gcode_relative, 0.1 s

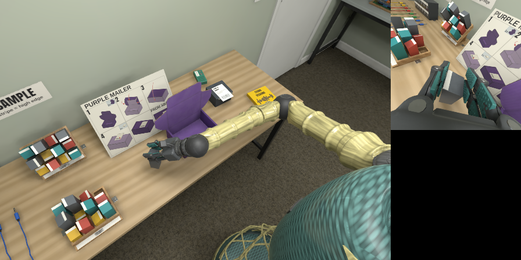R 713 187 181, 65 51 -56, 62 -79 0, 39. Base. Camera 253 371 1053, 41 -38 -83, -64 -77 4

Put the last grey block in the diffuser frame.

G91 G1 X3.6 Y20.7 Z9.8 A0.1 B0.1 C3.7 S30.1
